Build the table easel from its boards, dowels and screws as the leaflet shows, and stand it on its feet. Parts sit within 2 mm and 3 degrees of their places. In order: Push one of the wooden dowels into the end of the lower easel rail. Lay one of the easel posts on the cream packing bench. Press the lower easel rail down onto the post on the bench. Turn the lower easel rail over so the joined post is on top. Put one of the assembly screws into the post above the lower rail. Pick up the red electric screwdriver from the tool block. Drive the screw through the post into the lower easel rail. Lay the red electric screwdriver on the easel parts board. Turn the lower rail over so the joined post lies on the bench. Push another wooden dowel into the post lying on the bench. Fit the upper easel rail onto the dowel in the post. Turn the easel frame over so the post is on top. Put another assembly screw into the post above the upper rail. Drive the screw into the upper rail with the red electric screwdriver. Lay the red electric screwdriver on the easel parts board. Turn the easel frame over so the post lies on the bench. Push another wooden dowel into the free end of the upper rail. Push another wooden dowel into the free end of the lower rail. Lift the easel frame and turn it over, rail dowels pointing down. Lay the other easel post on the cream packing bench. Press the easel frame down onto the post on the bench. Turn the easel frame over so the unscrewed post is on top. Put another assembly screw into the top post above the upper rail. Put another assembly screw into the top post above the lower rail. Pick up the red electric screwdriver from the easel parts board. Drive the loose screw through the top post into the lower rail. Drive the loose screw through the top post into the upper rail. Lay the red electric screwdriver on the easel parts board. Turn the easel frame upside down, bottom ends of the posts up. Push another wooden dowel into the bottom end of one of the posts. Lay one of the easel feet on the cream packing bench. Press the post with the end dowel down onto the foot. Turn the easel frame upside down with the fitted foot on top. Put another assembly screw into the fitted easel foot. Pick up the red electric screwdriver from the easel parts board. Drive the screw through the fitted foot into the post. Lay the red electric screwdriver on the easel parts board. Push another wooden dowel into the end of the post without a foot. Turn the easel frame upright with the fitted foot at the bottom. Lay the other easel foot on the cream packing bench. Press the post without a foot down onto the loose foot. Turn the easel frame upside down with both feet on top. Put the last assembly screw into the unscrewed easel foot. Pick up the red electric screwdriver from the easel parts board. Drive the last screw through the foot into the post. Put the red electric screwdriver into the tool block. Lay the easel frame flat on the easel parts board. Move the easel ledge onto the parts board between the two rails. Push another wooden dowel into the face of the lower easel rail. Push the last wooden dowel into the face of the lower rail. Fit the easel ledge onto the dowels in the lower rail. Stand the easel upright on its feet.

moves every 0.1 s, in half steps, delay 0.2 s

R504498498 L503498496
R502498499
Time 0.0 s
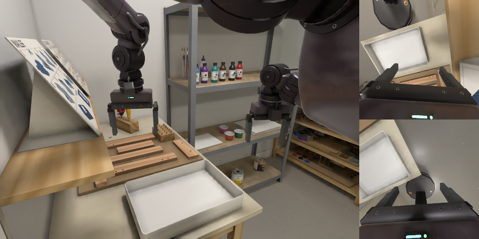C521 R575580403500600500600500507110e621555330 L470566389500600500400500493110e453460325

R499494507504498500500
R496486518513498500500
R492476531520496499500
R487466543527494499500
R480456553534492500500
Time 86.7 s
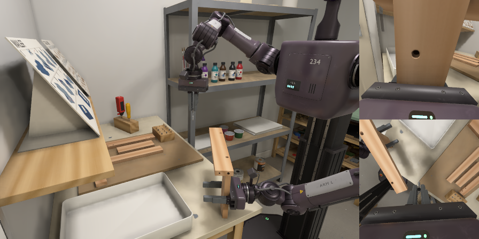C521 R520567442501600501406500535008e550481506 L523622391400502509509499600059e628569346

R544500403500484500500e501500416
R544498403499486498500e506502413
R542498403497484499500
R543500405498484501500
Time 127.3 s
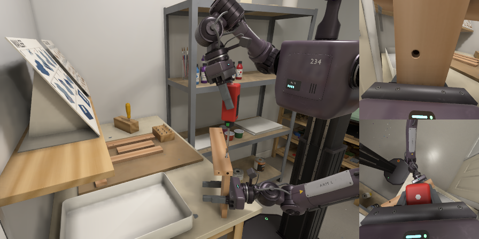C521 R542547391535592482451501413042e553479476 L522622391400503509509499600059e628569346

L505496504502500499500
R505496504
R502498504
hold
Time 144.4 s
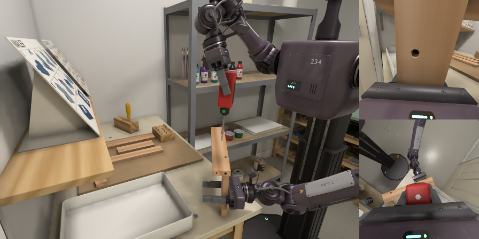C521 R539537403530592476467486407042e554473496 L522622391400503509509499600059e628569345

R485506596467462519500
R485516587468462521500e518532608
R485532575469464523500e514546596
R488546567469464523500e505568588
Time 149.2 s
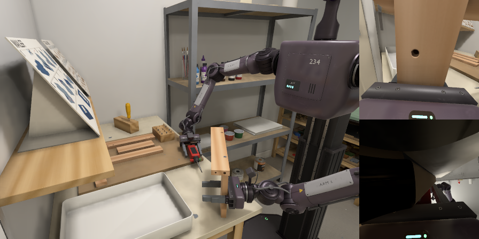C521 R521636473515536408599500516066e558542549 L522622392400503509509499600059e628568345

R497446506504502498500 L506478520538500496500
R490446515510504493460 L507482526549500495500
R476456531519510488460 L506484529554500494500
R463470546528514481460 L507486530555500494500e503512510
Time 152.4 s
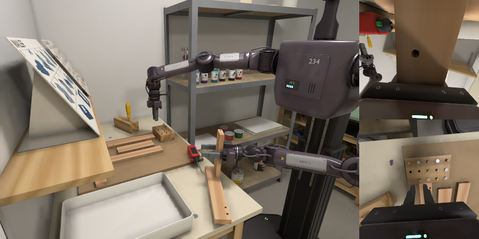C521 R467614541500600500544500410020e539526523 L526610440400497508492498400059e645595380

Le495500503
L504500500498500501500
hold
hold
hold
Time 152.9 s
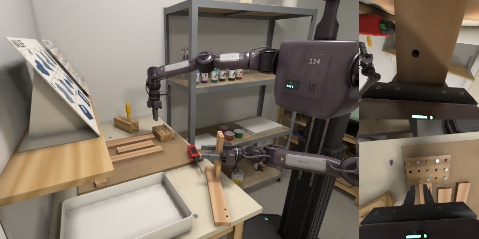C521 R467614541500600500544500410020e539526523 L526611440400497508492500400059e645595381

hold
R508496498
R510496497
R510496497
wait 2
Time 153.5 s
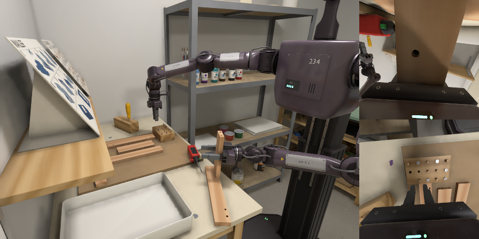C521 R468614541500600500544500410020e540525524 L526611440400497508492500400059e645595381

hold
R506502499 L502500499
R506510499 L500500500497500499500
R508520498502502499500 L499500503
R508530498 L499500503499498498500
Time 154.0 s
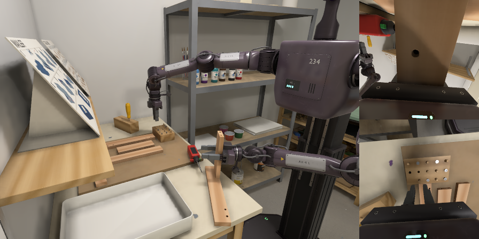C521 R468615541500600500544500410020e540526524 L526611440400498508492500400059e644595380

R508536498
R509538500 L501500502
R506530499
R505522497
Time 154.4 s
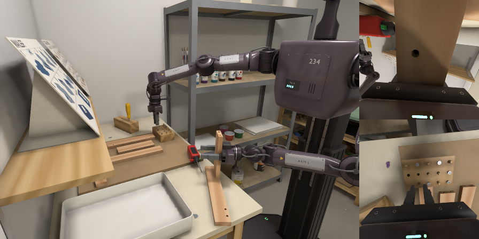C521 R468623541501600500543500410020e539531522 L526612440400500507493501400059e644595381

R505514497
R506508499
hold
hold
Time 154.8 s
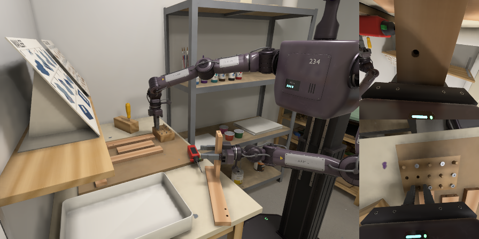C521 R468627541501600500543500410020e539534520 L525612440400500507493501400059e644595381

R506496499501500502480
hold
hold
hold
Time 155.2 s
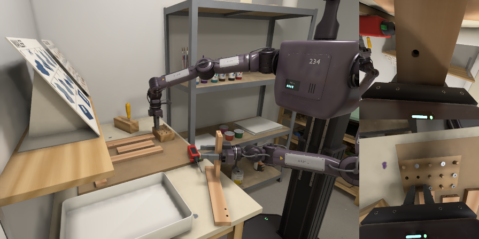C521 R468627541500600501543501410020e539534521 L526612440400500507493501400059e644595381

hold
hold
hold
hold
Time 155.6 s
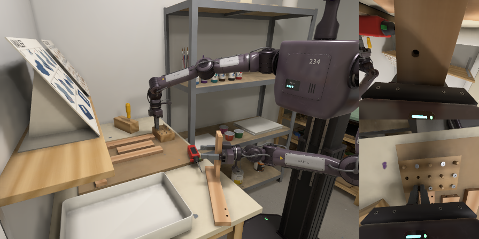C521 R468627541500600501543501410006e539534521 L525612440400500507493501400059e644595381

R506490499
R506480499
R507466496
R509456491500502500500
R516452478499508498500
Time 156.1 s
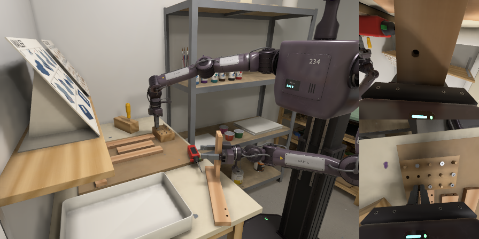C521 R468623541500600501543501410006e540531523 L525612440400500507493501400059e644595381

R524454460499516498500
R533462438500522500500
R540470420500528500500
R543476410500532500500
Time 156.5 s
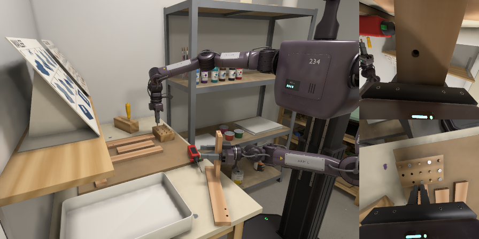C521 R472614533500600501533501406006e544522533 L525612440400500507493501400059e644595381

R545480404500534500500
R545482404500536500500
R545484404497536499500e499488498
R545488404497534499500e493482486 Le496500505
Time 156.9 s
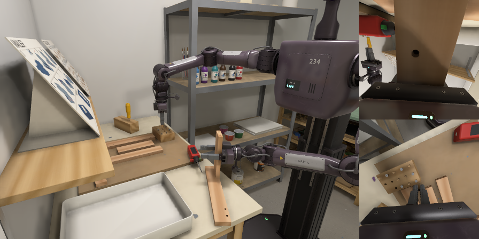C521 R482610513500600501508501400006e547520539 L526612440400500507493501400059e644595381

R544490403500534500500e488486481
R545492404500536500500e485492476
R545494404499536498500e482482466
R545498404499536498500e480488461
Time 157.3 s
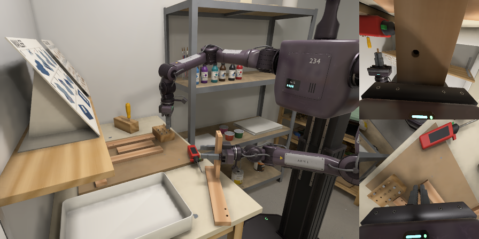C521 R491608492500600501481500402006e546517536 L525612440400500507493501400059e644594382

R545496404500536500500e478496457
R545498404500534500500e477490451
R545500404500534500500e477488442
R544498403500536500500
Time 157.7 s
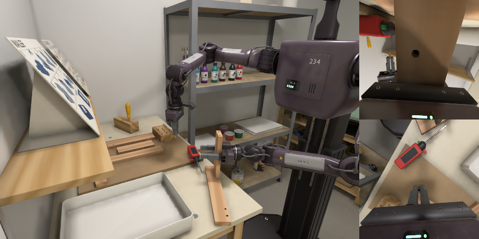C521 R501608471500600501456501410006e541514527 L525612440400500507493501400059e644595382

R544496403498536501500e480494436
R545498404498534501500e483490432
R543498405500534500500e483500425
R543500405500536500500e488496421
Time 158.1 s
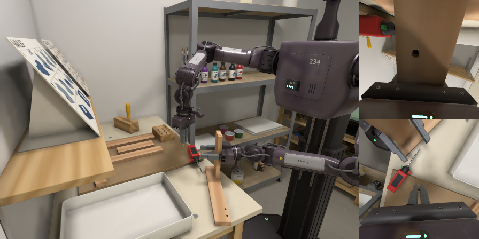C521 R510607449500600500434500425006e537512513 L525612440400500507493501400059e644595382

R545500404500536500500e493490418
R545502404500534500500e496504419
R543508405500534500500e499518417
R542516408500536500500e506510413
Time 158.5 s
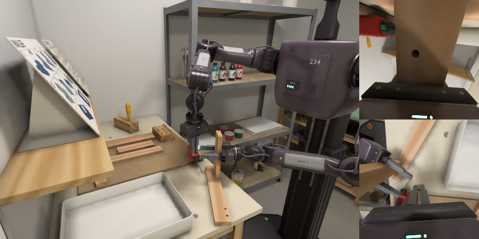C521 R520608428500600501416500445006e536512495 L525612440400500507493501400059e644595382

R542518408498536501500e513506409
R542522408498534501500e517520412
R541530411500534500500e524536408
R541534411500534500500e530540410 L502500499
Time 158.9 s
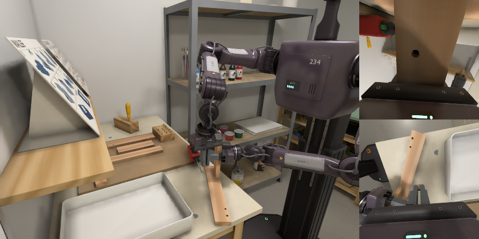C521 R529612408500600500405500470006e539515476 L526612440400499507493501400059e644595382

R541534411498534501500e538540412
R539532419498532501500
R534534430498528501500
R525534449498520501500
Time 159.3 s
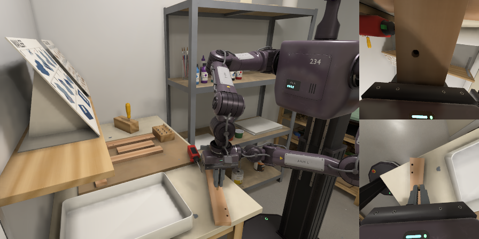C521 R538620389501600500400501495006e547524457 L526612440400499507493501400059e644595382

R516530467498514501500
R508522485
R503514496500502500500
hold
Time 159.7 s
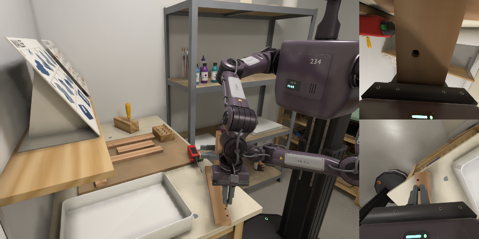C521 R542627380500600500400500507006e554530448 L526612440400499507493501400059e644595382

hold
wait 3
R500500504
R498500505
hold
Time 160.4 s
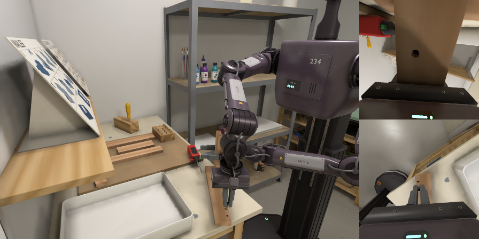C521 R542628380500600500400500507006e554531448 L526612440400499507493501400059e644595382

hold
hold
R503504501501500502500
R503508501
R506516499503500501500
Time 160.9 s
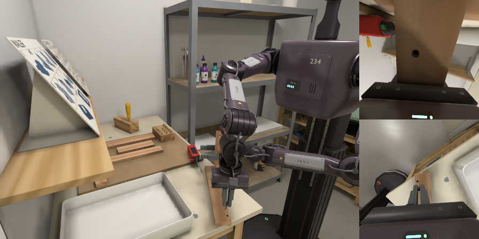C521 R541628381500600500400500507006e554531448 L526612440400499507493501400059e644595382

R508524498503500501500
R508526498503500501500
R504522500
R503520501501500502500
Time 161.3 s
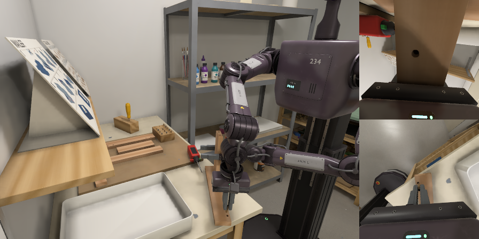C521 R542633380500600502400500507006e558534445 L526612440400499507493501400059e644595382

R501516502
R501514502
R500514500
R500512500
